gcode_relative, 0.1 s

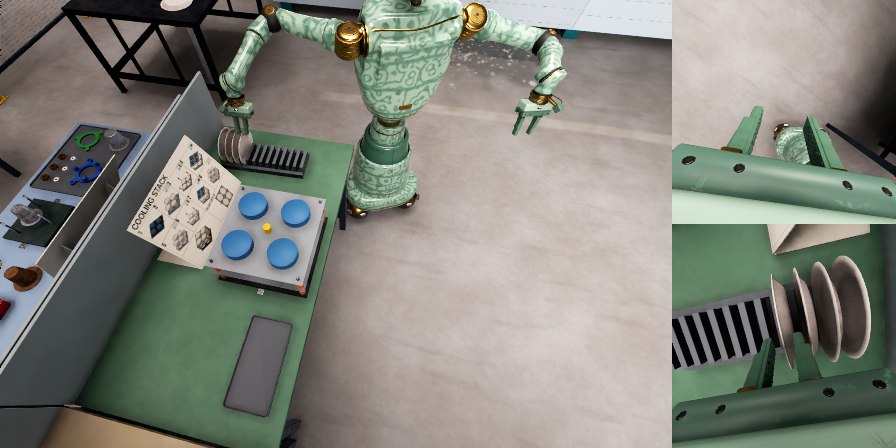R 116 -717 147, 25 -10 -96, -40 -92 -1, 24. L 469 351 217, 24 -11 -96, -8 -99 9, 50. Base. Camera 1190 -544 1127, -48 10 -87, 23 97 -2

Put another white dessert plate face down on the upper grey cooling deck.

T1 G91 G1 X0.0 Y0.0 Z0.0 A0.0 B0.0 C0.0 S4.4
